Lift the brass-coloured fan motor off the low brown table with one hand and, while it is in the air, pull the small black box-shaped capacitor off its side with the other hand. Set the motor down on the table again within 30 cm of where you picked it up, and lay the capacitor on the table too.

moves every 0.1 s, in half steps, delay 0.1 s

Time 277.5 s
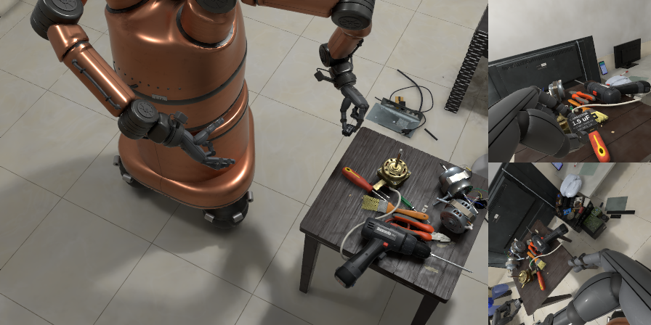C555 R480781461584522549519573435081t512489603i520589604m505589605r492534555e390722509 L569835514480576438416519551009t514476604i513445605m505462552r492464546e558737527

L555568518508466517500
L554570515508466517500
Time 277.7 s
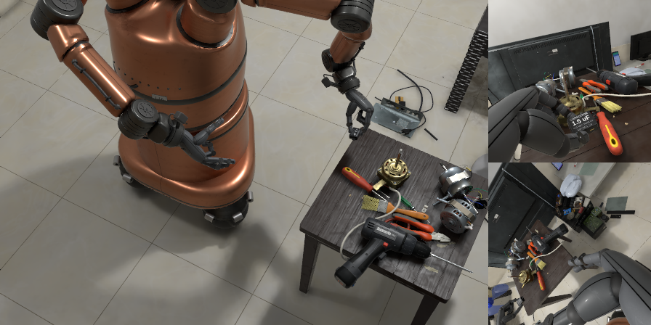C555 R480781461584522549519573435081t512489603i520589604m505589605r492534555e390722509 L575842516482577438410512541009t514476604i513445605m505462552r492464546e558742529

L551572513508470514500
L547574508507474511500
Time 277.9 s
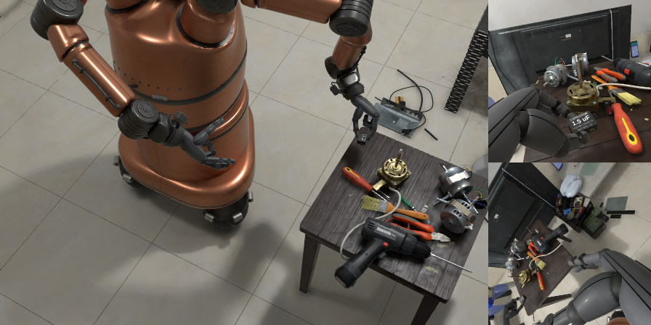C555 R480781461584522549519573435081t512489603i520589604m505589605r492534555e390722509 L581850517485577438405506530009t514476604i513445605m505462552r492464546e557747530

L535570505506482509500
L522560502503488507500
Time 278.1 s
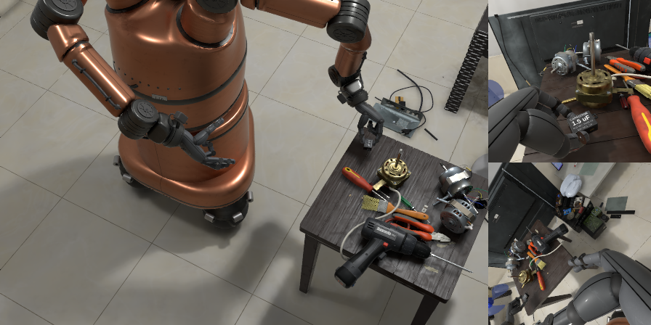C555 R480781461584522549519573435081t512489603i520589604m505589605r492534555e390722509 L585858518486578439403502524009t514476604i513445605m505462552r492464546e556753532

L511546502
L503532502
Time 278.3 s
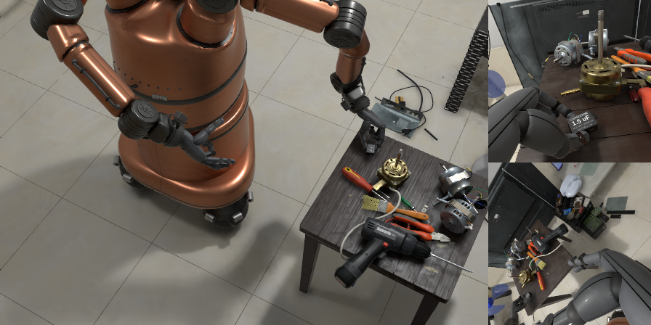C555 R480781461584522549519573435081t512489603i520589604m505589605r492534555e390722509 L586863518487578439402500521009t514476604i513445605m505462552r492464546e555757533

L500518500
L500510500t502486496i502515496
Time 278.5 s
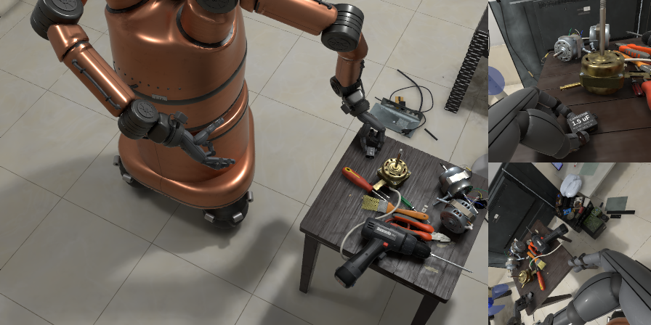C555 R480781461584522549519573435081t512489603i520589604m505589605r492534555e390722509 L586865518487578439402500521009t514476604i513445605m505462552r492464546e554760533

Lt500495499i500505499
Lt500501500i500498500
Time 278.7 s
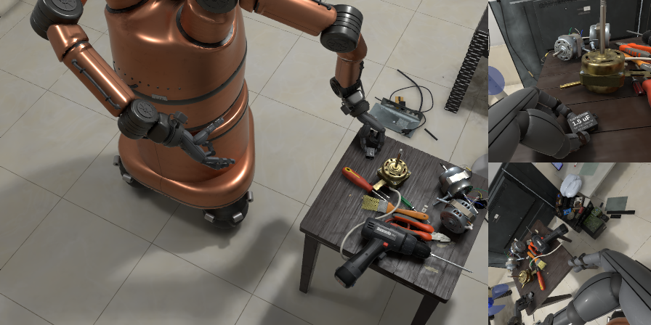C555 R480780461584522549519573435081t512489603i520589604m505589605r492534555e389722509 L587865518487578439402501521010t514477604i514446605m505462552r492464546e554760533

L498504499502500501500t500502500i500496500
Lt499504500i500494500
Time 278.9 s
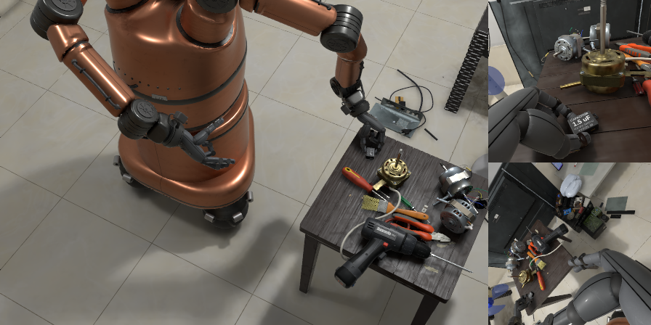C555 R480781461584522549519573435081t512489603i520589604m505589605r492534555e390722509 L587866518487578439402500521012t515478604i514444605m505462552r492464546e554760533

Lt498514500i499484500m500501504r500501504
Lt498516500i499481500m500502506r500502506
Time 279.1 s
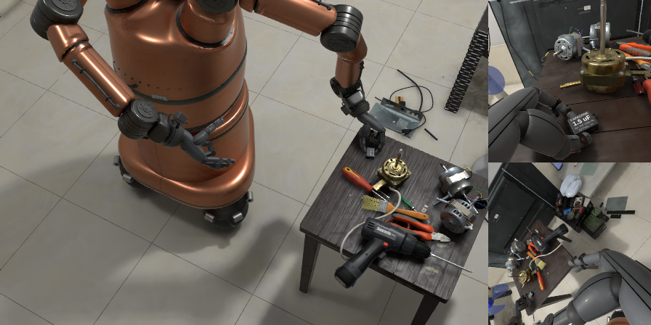C555 R480781461584522549519573435081t512489603i520589604m505589605r492534555e390722509 L587866518487578439402500521017t515481604i514441605m505462553r492465547e554760533

Lt497517499i498482499m500501506r500502507
Lt497512499i498487499m500500505
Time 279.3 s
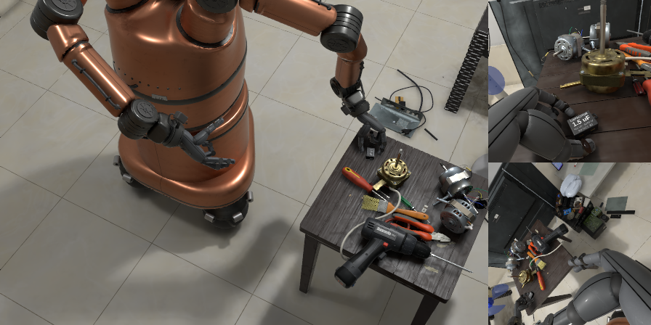C555 R480781461584522549519573435081t512489603i520589604m505589605r492534555e390722509 L587866518487578439402500521032t514491604i514429605m505464558r492466552e554760533

Li498492499m500500504r500500503
Li499498500m500500503
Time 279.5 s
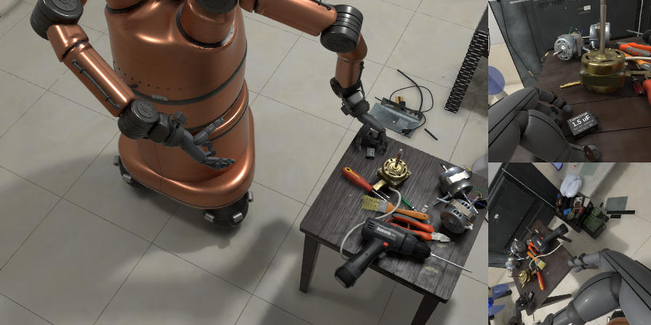C555 R480781461584522549519573435081t512489603i520589604m505589605r492534555e390722509 L587866518487578439402500521040t514496604i513424604m505464561r492467554e554760533

Lt499491501i500512501m500500501
Lt500482500i501521500m500500498r500500498
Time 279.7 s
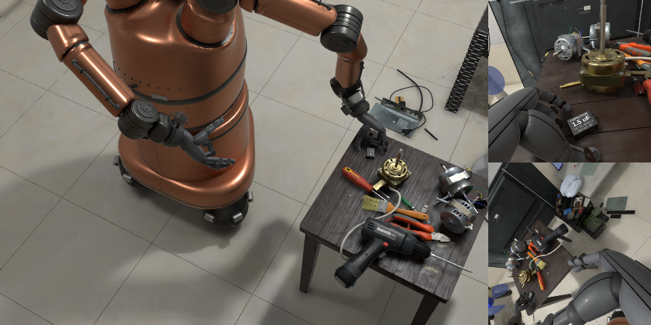C555 R480781461584522549519573435081t512489603i520589604m505589605r492534555e390722509 L587866518487578439402500521040t514496604i513424605m505464562r492466555e554760533

Lt500476498i501525498m500500497
Lt500480497i501520497r500500497
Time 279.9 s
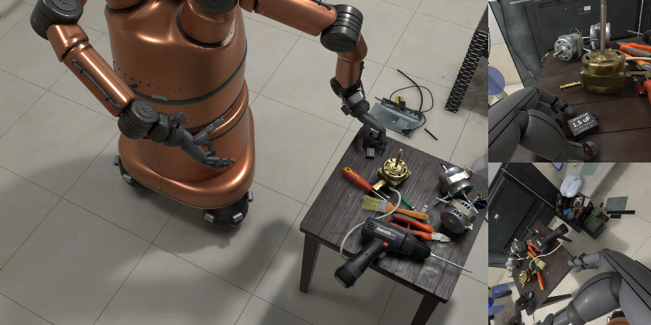C555 R480781461584522549519573435081t512489603i520589604m505589605r492534555e390722509 L587866518487578439402501521018t515483604i514440605m505464560r492466553e554760533

L497502501t499495499i500504499m500500497
L497498505t498499500i499501500r500500498
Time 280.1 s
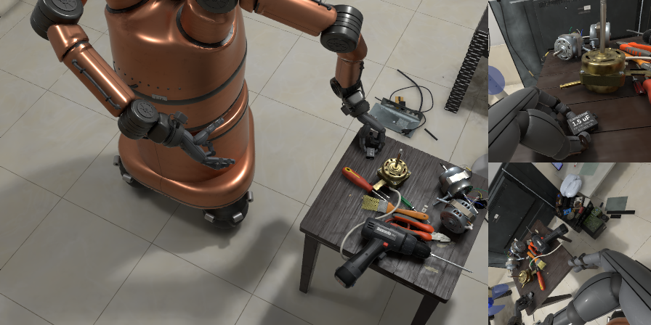C555 R480781461584522549519573435081t512489603i520589604m505589605r492534555e390722509 L587866518487578439402500521011t515477603i514444604m505464558r492466552e554760533

L496490510t498503501i499498501
L500466519t500501500i500500501m500500501r500500501
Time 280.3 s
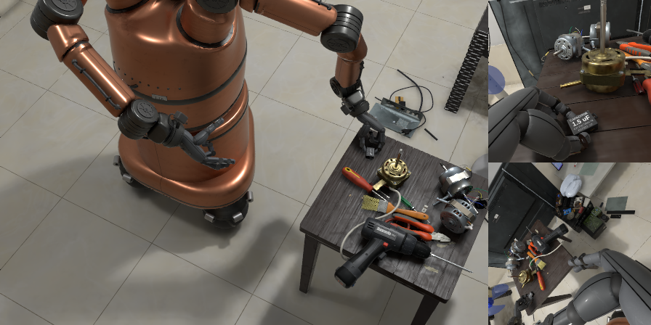C555 R480781461584522549519573435081t512489603i520589604m505589605r492534555e390722509 L586865519487578439402500521012t513479604i513443604m506464557r492466551e555759533

R499498502 L504440524i501500500r500500501
L506422525t501505500i500494500m500500502r500500502
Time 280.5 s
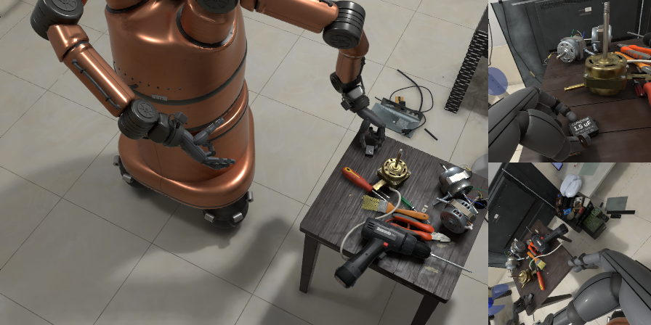C555 R480780461584522549519573435081t512489603i520589604m505589605r492534555e389722509 L587859521487578439402500521013t514479604i513443605m505464558r492466552e556754534

L505416522t500520502i500480501m500500503r500500502
R500500500 L504434517t499529501i499470500m500500503r500500502
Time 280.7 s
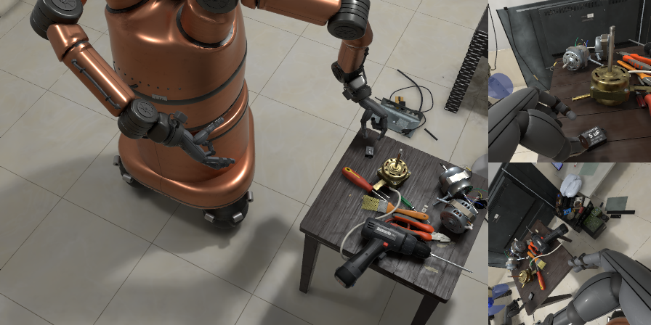C555 R480780461584522549519573435081t512489603i520589604m505589605r492534555e389722509 L587850524487578439402500521023t514486605i513436605m505464559r492466553e558745534

L502458513t499524499i500476499r500500502
L501480506t499514498m500500502
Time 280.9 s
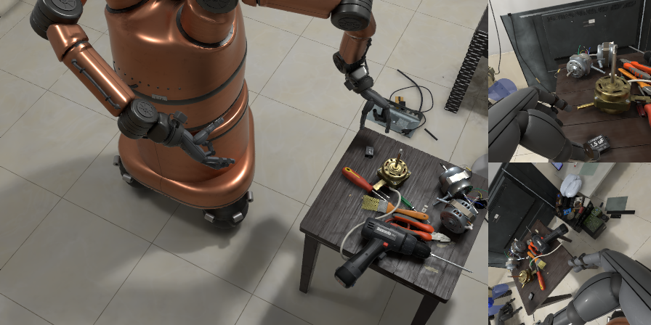C555 R480780461584522549519573435081t512489603i520589604m505589605r492534555e389722509 L587845525487578439402500521052t513504605i513415605m505464561r492466554e559741534

Li500496499r500500501
hold
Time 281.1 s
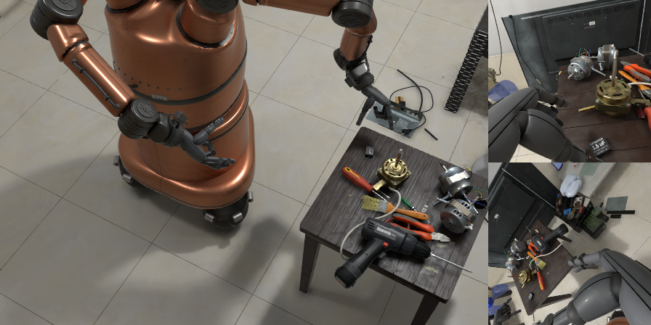C555 R480781461584522549519573435081t512489603i520589604m505589605r492534555e389722509 L588844525487578439402500521060t513510603i513411604m505464562r492466555e559740534

Lt500501500
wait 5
L498500499
hold
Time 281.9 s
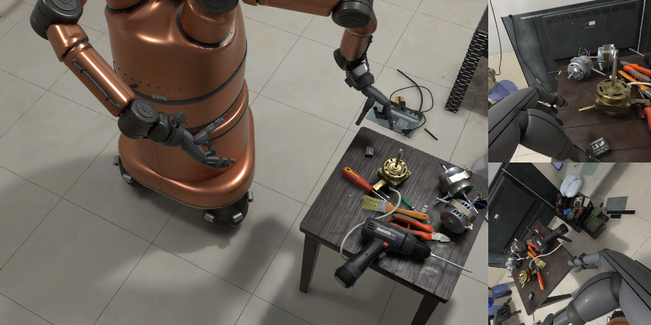C555 R480780461584522549519573435081t512489603i520589604m505589605r492534555e389722509 L588844525487578439402500521060t513511603i513412604m505464562r492466555e559740534

L500500500
hold
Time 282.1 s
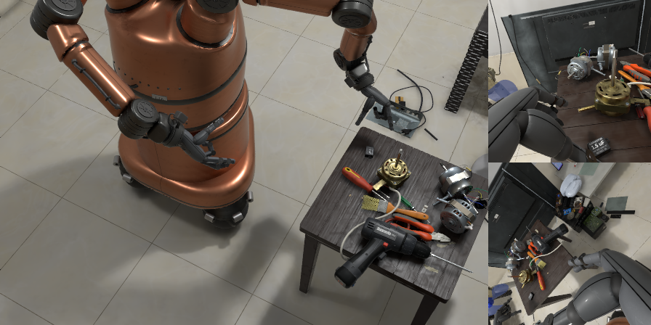C555 R480780461584522549519573435081t512489603i520589604m505589605r492534555e389722509 L587845525487578439402500521060t513511603i513412604m505464562r492466555e559740534

hold
hold
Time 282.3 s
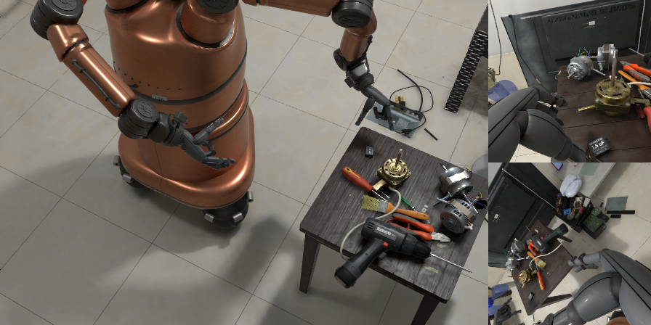C555 R480780461584522549519573435081t512489603i520589604m505589605r492534555e389722509 L588845525487578439402500521060t513511603i513412604m505464562r492466555e559740534

hold
hold
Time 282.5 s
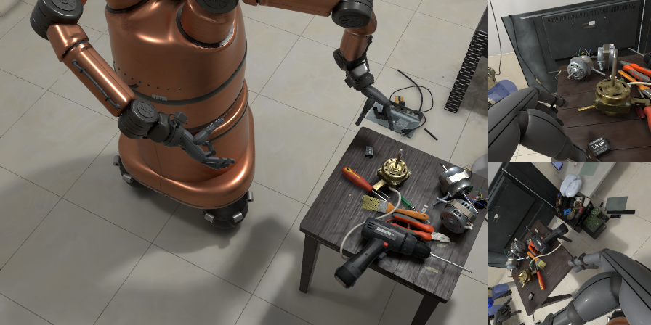C555 R480780461584522549519573435081t512489603i520589604m505589605r492534555e389722509 L588845525487578439402500521060t513511603i513412604m505464562r492466555e559740534

hold
hold
